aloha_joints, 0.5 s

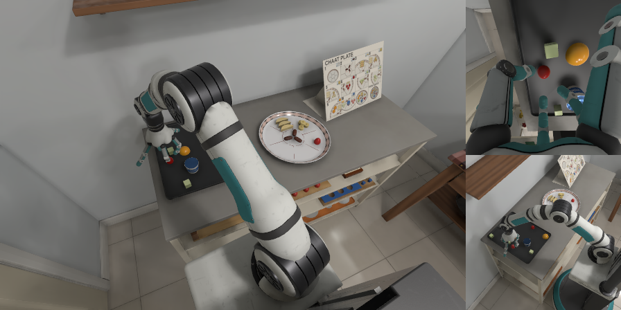R joints -15 44 85 0 51 165, 652 162 915, 0 0 -100, -86 -50 0, 55, tips 0 -35 146, 113 -37 129, 21 29 147, -21 29 147, -112 -36 130. Torso joints 700. Base. Camera 11 156 1639, 55 -26 -79, -43 -90 0
[-0.265, 0.772, 1.482, 0.001, 0.888, 2.878, 0.35, 0.000, -0.035, 0.146, 0.113, -0.037, 0.129, 0.021, 0.029, 0.147, -0.021, 0.029, 0.147, -0.112, -0.036, 0.130, 0.700, 0.000, 0.000, 0.000]

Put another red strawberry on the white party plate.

[-0.265, 0.773, 1.490, 0.003, 0.874, 2.882, 0.35, 0.000, -0.035, 0.146, 0.113, -0.037, 0.129, 0.020, 0.028, 0.147, -0.021, 0.028, 0.146, -0.113, -0.037, 0.128, 0.700, 0.000, 0.000, 0.000]
